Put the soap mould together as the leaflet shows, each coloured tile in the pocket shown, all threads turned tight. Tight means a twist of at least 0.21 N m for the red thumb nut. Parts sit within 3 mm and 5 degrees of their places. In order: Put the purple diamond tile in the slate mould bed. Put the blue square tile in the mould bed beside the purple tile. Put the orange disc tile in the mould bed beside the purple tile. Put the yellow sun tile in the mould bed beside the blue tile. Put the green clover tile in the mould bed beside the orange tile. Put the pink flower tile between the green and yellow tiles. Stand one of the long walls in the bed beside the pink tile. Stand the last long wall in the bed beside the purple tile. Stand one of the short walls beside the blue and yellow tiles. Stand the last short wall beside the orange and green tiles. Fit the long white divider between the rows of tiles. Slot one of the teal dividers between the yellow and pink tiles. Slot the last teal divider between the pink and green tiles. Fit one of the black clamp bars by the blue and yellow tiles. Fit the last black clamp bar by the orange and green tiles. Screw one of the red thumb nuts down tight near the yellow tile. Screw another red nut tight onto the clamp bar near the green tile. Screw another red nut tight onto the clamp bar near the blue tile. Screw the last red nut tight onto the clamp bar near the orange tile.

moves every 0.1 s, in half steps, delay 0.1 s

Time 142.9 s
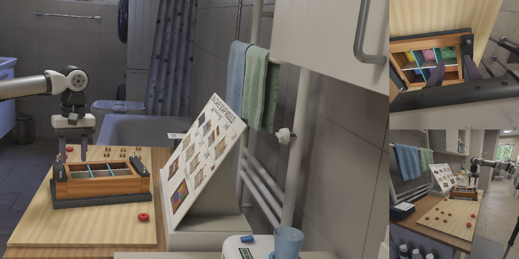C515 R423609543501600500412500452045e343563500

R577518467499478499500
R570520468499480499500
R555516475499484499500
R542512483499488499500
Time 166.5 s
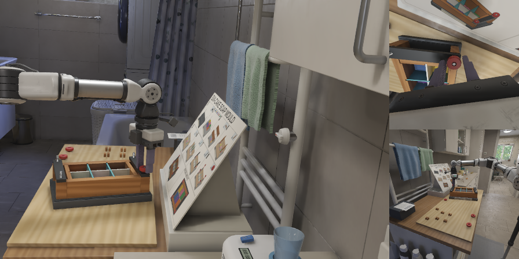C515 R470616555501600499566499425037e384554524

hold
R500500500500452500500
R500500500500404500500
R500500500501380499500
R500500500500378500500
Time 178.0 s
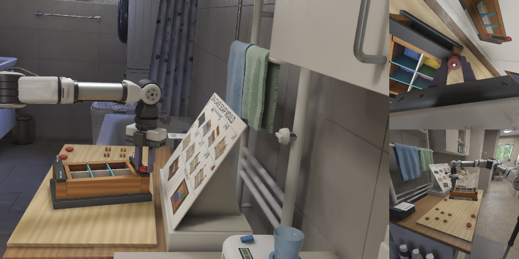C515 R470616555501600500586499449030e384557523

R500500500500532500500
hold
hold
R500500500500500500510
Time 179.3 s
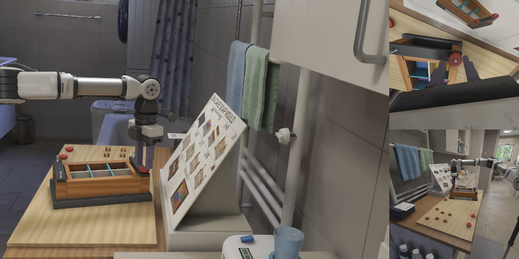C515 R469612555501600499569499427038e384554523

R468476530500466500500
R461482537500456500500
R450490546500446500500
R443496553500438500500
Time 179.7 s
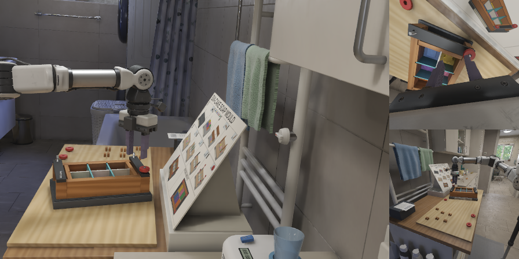C515 R462607562501600499585499448044e381551522

R436504560500432500500
R431510564501426501500
R427516566500424503500
R426518567500422500500e496518490
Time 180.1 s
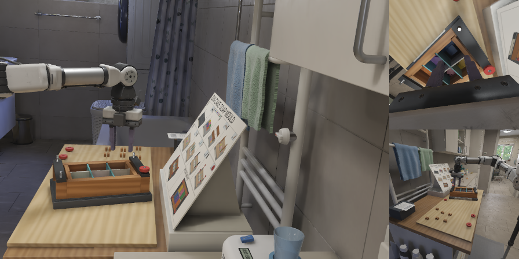C515 R448608575501600500600499496044e377551519

R427520569500422500500e501522493
R427522569501422501500e507526496
R427522569501422501500
R427522569500420500500
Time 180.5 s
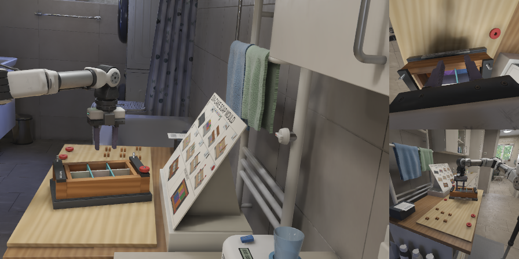C515 R433613589501600500586499551044e377555517

R426522567500422500500
R426522567500422500500
R429522567500422500500
R429522567499422501500
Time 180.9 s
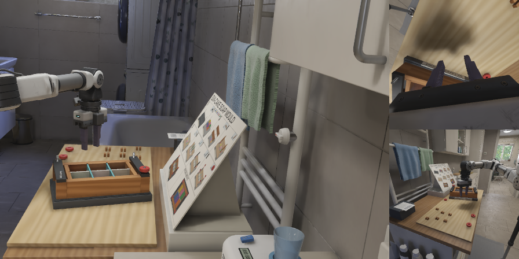C515 R418617604502600500545499589044e381558519

R427522569499422501500
R427524569501422501500
R427528569501422501500e550528549
R429532564500422500500
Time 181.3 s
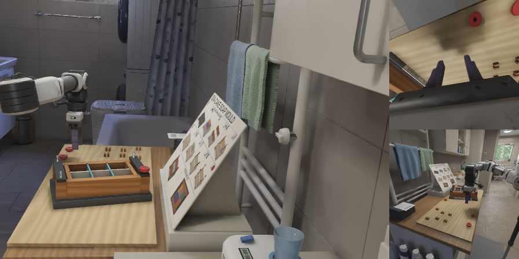C515 R403622618502600500490500599044e389561527

R433534560500430500500
R444534552500440500500
R461532537500458500500
R478530523501474501500
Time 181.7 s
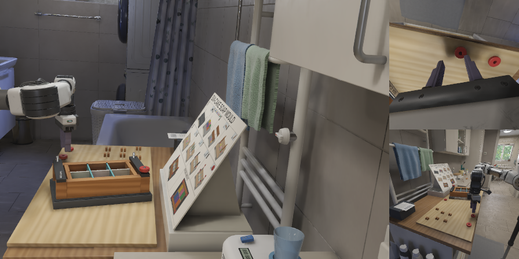C515 R390629630502600500445501583044e400566539

R490518510501488501500
R494506503
hold
hold
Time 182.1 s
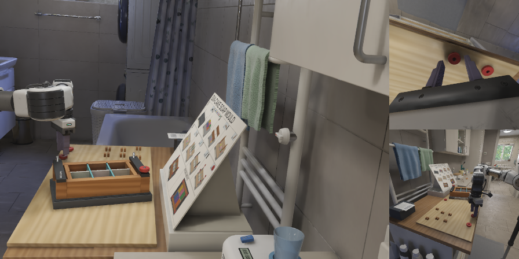C515 R387632632501600501438500578044e402568542

R503512500
R501524501
R501528501
R500526500
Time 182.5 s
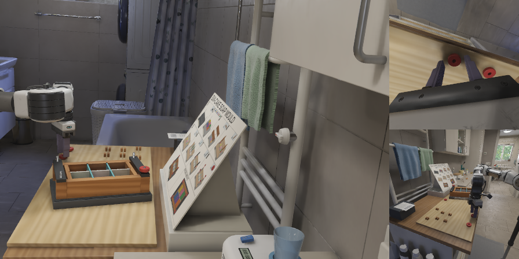C515 R388635632501600500438500579044e403569543

R500516500
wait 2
R500498500500500500460
R500500500500500500460
R500500500500500500460
hold
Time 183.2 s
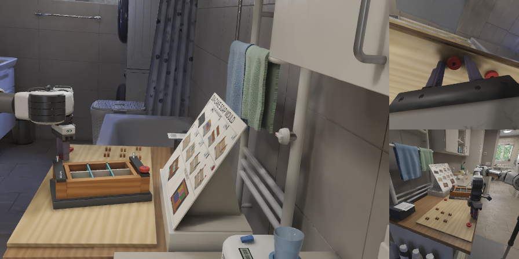C515 R388638632501600501438500579044e403571543

hold
R500500500500500500467
hold
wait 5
R501486499
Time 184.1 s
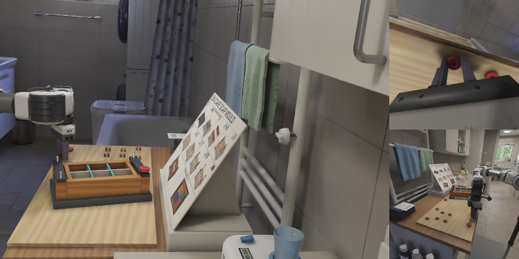C515 R388638632501600501438500579029e403571543

R506472494500496500500
R513464484499488499500
R521464473500480500500
R533466457500468500500
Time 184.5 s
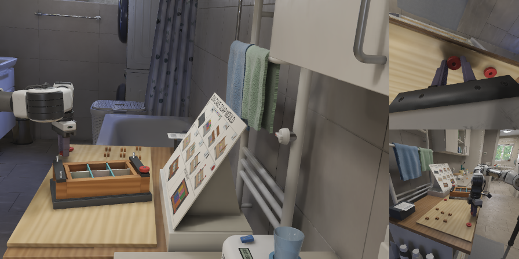C515 R389633631502600500435501576029e401568541

R545466440500458500500
R551466427500448500500
R556466417499440501500
R557468413497434500500e437512433
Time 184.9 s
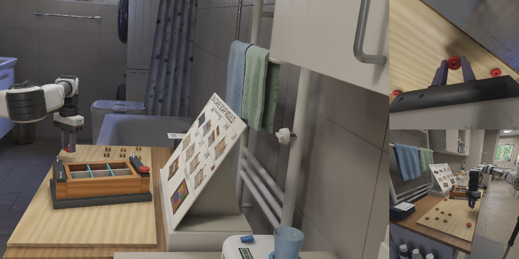C515 R397626619501600501416501555029e392567528

R553472412499432499500e437518441
R547476412500432500500
R543476413500434500500
R536478418499436499500
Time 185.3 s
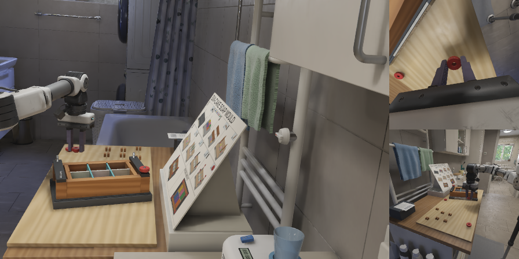C515 R408620601501600501401501510029e378570515

R530480418499438499500e443490467
R526480419497438500500e442474468
R523478419499438501500e446484472
R520478419500438500500e447494477
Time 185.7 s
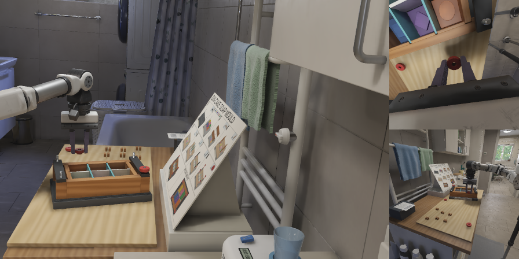C515 R415615583501600500406501466029e366569507

R516480418500438500500e443480478
R510480418499436499500e442478479
R506478416499432499500e442478482
R503480411499430499500e438480484
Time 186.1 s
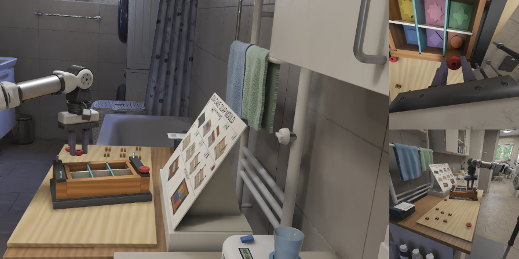C515 R418611566501600500430501429029e354566502

R499482409500430500500e442492485
R493488412499432501500e440490487
R489492417499436501500e446484492
R486498428497444500500e449494492
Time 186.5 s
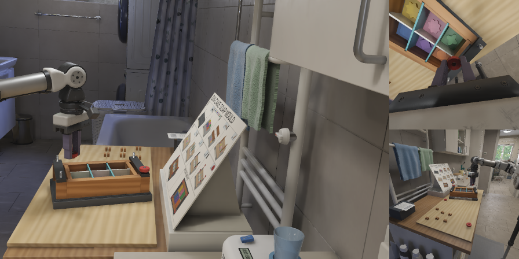C515 R418607548501600500473501404029e342564499

R485506441499452499500
R490516459500466500500
R494522475500480500500
R497516489
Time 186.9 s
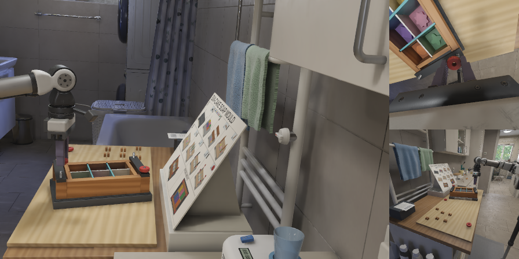C515 R415608535501600500506500400029e333565498

hold
hold
R501500501500498500500
hold
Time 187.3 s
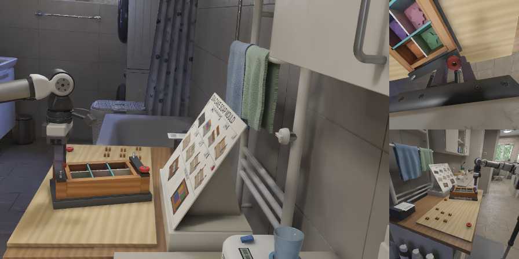C515 R415610533501600500510499401029e332567498

R500500500500500500500
hold
R500506500
R500512500
R500514500
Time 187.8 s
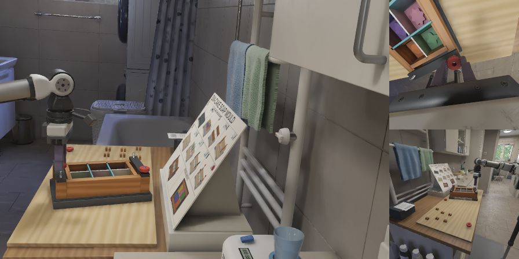C515 R415611533501600499511499401029e332567498

R500514500
R500514500
R500514500
R500512500
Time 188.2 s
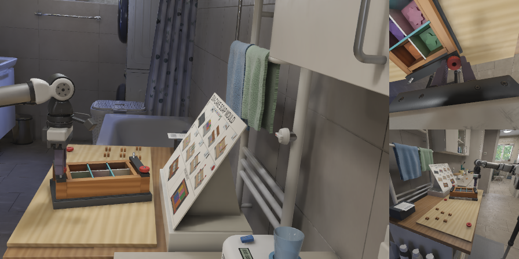C515 R415614533501600500511499401029e332568497

R500510500
hold
hold
R500504500500548500500
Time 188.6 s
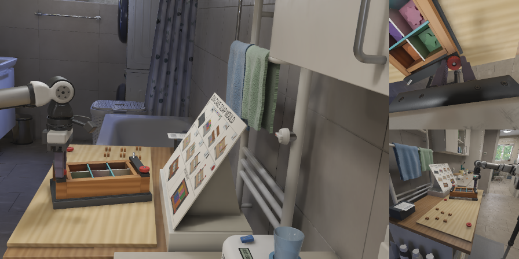C515 R415615533501600499511499401029e332569497

R500504500501596501500
R500504500501620501500
R500504500500622500500
R500504500500622500500
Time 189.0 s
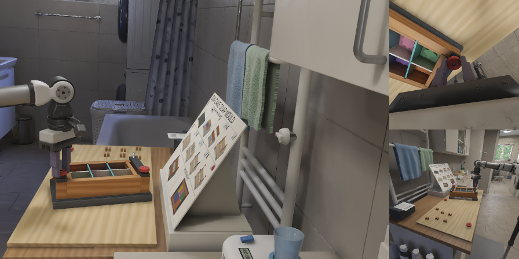C515 R415615533501600499449500414029e332566498

R500504500501622501500
R500504500501622501500
R500504500500622500500
R500504500500622500500
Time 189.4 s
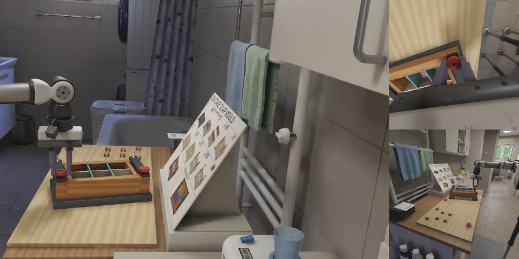C515 R415615533501600500401501483029e331561498

R500504500500622500500
R500504500500622500500
R499504501501622501500
R499504501501622501500
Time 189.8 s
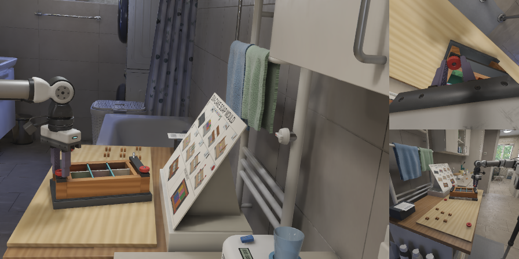C515 R415615533501600499423501564029e330555500

R499504501500622500500
R499504501501622501500e500474508
R499504501501622501500e503502500
R499504501500622503500e504504499
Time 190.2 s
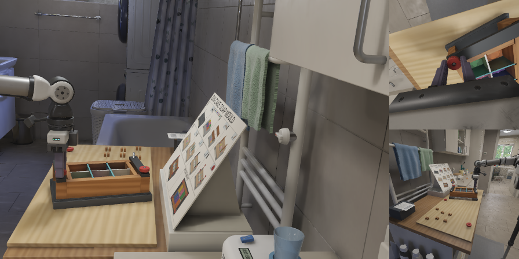C515 R415615533501600499499501600029e330549502

R500504503501622501500e504498501
R500504503501622501500e501504499
R500504503500622500500
R500504503500622500500e501506499
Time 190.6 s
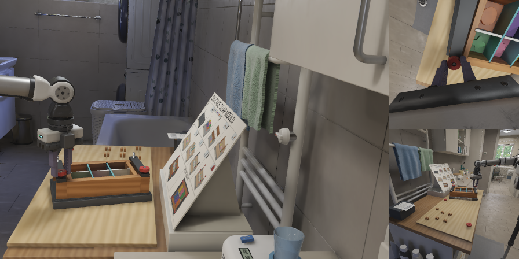C515 R415615533501600499576500565029e330549501

R500504503501622501500e503510497
R500504503501622501500
R500504503500622500500e501504499
R500504503500622500500e500506497
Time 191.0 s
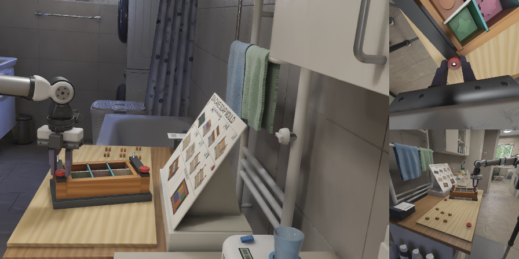C515 R415616533501600499599499484029e330548502

R500504503501614501510
R500504503501574501508
hold
hold
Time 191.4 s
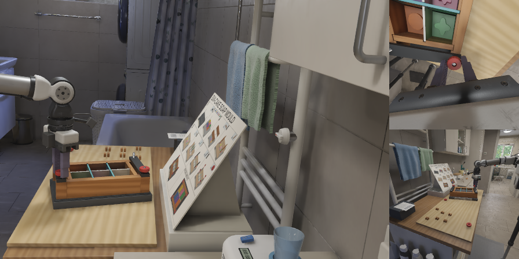C515 R415616533500600499569499428038e330547502

R500500500
hold
hold
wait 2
R500500500500452500500
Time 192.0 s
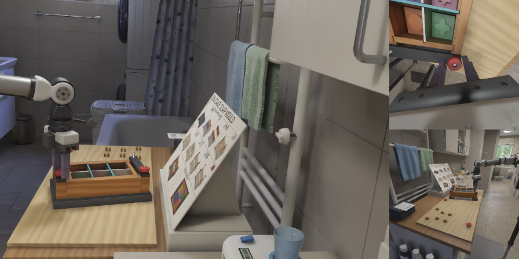C515 R415616533500600500569500428037e330547502

R500500500500404500500
R500500500501382499500
R500500500501380499500
R500500500499380499500e501538490
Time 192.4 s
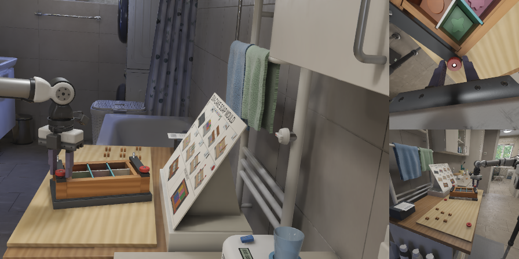C515 R415616533500600500599500484037e330551501

R500500500499380499500
R501500499500378500500
R500500500500378500500
R500500500500380500500
